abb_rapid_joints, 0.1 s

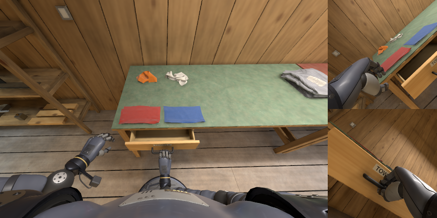R joints 3 5 -84 55 -96 -86 130, 349 13 693, 85 1 -53, 53 2 85, 0, tips 16 40 124, 22 53 126, 5 50 125, -13 56 121, -28 55 110. L joints 24 91 -91 143 -53 -51 114, 324 270 912, 41 -10 -91, -88 21 -42, 22, tips 15 -28 124, 21 -66 125, 4 -66 125, -13 -66 122, -28 -68 109. Torso joints 748. Base. Head 0 52. Camera 128 1 1453, 61 0 -79, 0 -100 0
T_ROB_R: MoveAbsJ [3.4,4.7,-84.5,54.9,-95.6,-85.6,129.6], vmax, fine, tool0;
T_ROB_R: g_MoveTo 0.0;
T_ROB_R: Set_thumb [16.0,39.7,123.6];
T_ROB_R: Set_index [21.7,52.8,126.1];
T_ROB_R: Set_middle [4.7,50.1,125.2];
T_ROB_R: Set_ring [-12.5,55.9,121.3];
T_ROB_R: Set_little [-27.9,55.3,110.0];
T_ROB_L: MoveAbsJ [23.8,91.4,-91.4,142.9,-53.0,-50.5,114.2], vmax, fine, tool0;
T_ROB_L: g_MoveTo 22.4;
T_ROB_L: Set_thumb [15.2,-28.2,124.2];
T_ROB_L: Set_index [21.1,-65.7,125.1];
T_ROB_L: Set_middle [4.2,-65.5,125.0];
T_ROB_L: Set_ring [-12.8,-66.0,121.8];
T_ROB_L: Set_little [-27.6,-67.6,109.3];
Set_torso [748.4];
Set_base [0.0,0.0,0.0];
Set_head [0.0,52.0];

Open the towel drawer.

T_ROB_R: MoveAbsJ [0.2,6.3,-85.3,58.8,-95.7,-86.7,127.7], vmax, fine, tool0;
T_ROB_R: Set_thumb [19.7,69.8,108.5];
T_ROB_R: Set_index [19.4,33.3,116.9];
T_ROB_R: Set_middle [4.9,41.9,120.3];
T_ROB_R: Set_ring [-11.6,51.8,119.5];
T_ROB_R: Set_little [-27.6,51.1,108.5];
T_ROB_L: MoveAbsJ [23.6,91.6,-91.7,143.1,-53.5,-50.8,114.4], vmax, fine, tool0;
T_ROB_L: Set_thumb [15.2,-27.5,124.1];
T_ROB_L: Set_middle [4.2,-65.4,125.0];
T_ROB_L: Set_little [-27.9,-67.6,109.3];
